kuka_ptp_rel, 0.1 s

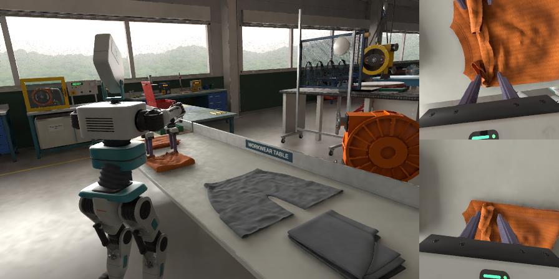R joints 92 -1 -113 43 -72 75 -99, 598 -37 864, 2 0 -100, -63 -78 -2, 48. L joints 85 25 -96 95 84 -83 32, 455 79 863, 1 1 -100, -63 -77 -1, 49. Torso joints 360. Base. Camera -1092 -956 1417, 91 34 -25, 33 -94 -5

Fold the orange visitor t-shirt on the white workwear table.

R: PTP_REL {A1 1.03, A2 3.36, A3 -0.02, A4 5.54, A5 -0.48, A6 -1.92, A7 1.86}
R: GRIP(39.0)
L: PTP_REL {A1 0.38, A2 -1.51, A3 -0.34, A4 0.80, A5 -0.76, A6 -0.85, A7 2.38}
L: GRIP(39.3)
